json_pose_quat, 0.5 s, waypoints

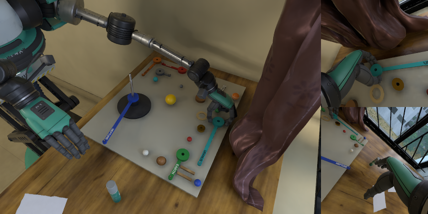R 462 -119 172, 0 0 -100, 100 0 0, 96, tips 15 -12 123, 21 106 124, 4 106 125, -13 107 122, -28 104 102. L 779 271 25, 6 -15 -99, -94 -34 0, 46, tips 15 -16 125, 24 -77 125, 7 -78 125, -10 -40 66, -21 -39 59. Base. Camera 835 -269 641, -34 58 -74, 86 50 0
{"right": {"position": [0.462, -0.119, 0.172], "rotation": [0.002, -0.707, -0.707, -0.001], "gripper": 0.096, "thumb": [0.015, -0.012, 0.123], "index": [0.021, 0.106, 0.124], "middle": [0.004, 0.106, 0.125], "ring": [-0.013, 0.107, 0.122], "little": [-0.028, 0.104, 0.102]}, "left": {"position": [0.779, 0.271, 0.025], "rotation": [0.045, 0.815, -0.574, 0.067], "gripper": 0.046, "thumb": [0.015, -0.016, 0.125], "index": [0.024, -0.077, 0.125], "middle": [0.007, -0.078, 0.125], "ring": [-0.010, -0.040, 0.066], "little": [-0.021, -0.039, 0.059]}, "base": [0.000, 0.000, 0.000]}

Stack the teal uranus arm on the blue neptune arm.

{"right": {"position": [0.463, -0.119, 0.172], "rotation": [0.000, -0.707, -0.707, 0.000]}, "left": {"position": [0.779, 0.270, 0.025], "rotation": [0.046, 0.813, -0.577, 0.066], "gripper": 0.023, "thumb": [0.016, -0.031, 0.123], "index": [0.023, -0.068, 0.125], "middle": [0.006, -0.069, 0.125], "ring": [-0.010, -0.040, 0.064], "little": [-0.021, -0.039, 0.057]}}
